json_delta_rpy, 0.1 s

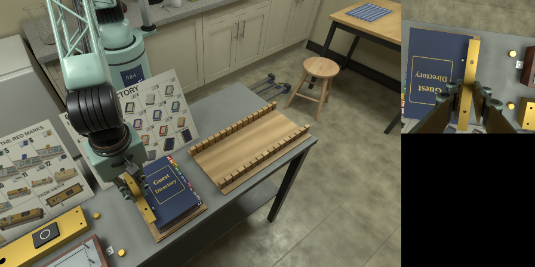R 898 -293 967, 0 0 -100, 0 -100 0, 21. Base. Camera 1310 -313 1618, -56 36 -74, 57 82 -4

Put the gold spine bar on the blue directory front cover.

{"arm": {"position": {"x": -0.2, "y": 7.0, "z": -0.6}, "grip": 0.00}}
